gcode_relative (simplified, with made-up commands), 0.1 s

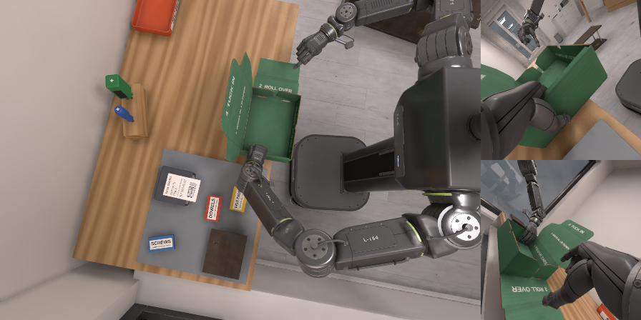R 357 -308 931, 45 42 -79, 58 54 61, 45, tips 12 0 105, 13 80 106, 5 37 72, -8 32 60, -18 33 51. L 481 20 840, -2 -7 -100, 30 95 -7, 3, tips 14 -31 103, 18 -47 106, 5 -46 104, -10 -44 101, -23 -45 91. Base. Camera 564 171 1865, -1 -13 -99, -100 -6 2

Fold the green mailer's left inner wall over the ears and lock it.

T1 G91 G1 X0.0 Y0.0 Z0.0 A0.0 B0.0 C0.0 S79.4
T1 M100 (thumb) 0.0 -1.5 -0.5
T1 M100 (index) 0.6 2.2 -0.2
T1 M100 (middle) 0.0 15.3 3.5
T1 M100 (ring) -0.7 21.6 9.9
T1 M100 (little) -3.7 21.9 10.3
T2 G91 G1 X0.0 Y0.0 Z0.0 A0.0 B0.0 C0.0 S0.0
T2 M100 (thumb) -1.3 0.1 0.1
